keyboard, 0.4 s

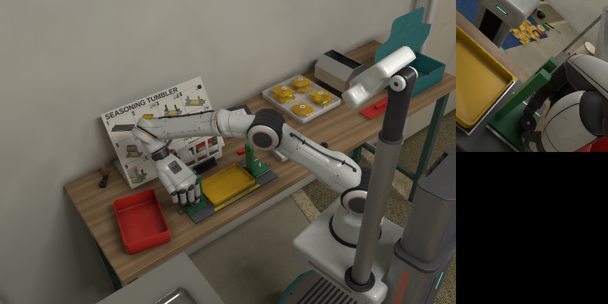R -218 1177 1092, 1 100 0, 70 0 -71, 7, tips 13 46 176, 26 88 178, 9 62 99, -14 58 89, -31 58 80. Base. Camera 1218, -4 66 75, 100 7 0

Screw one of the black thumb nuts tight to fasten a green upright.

> z10 thumb -3 -19 4 index -2 18 4
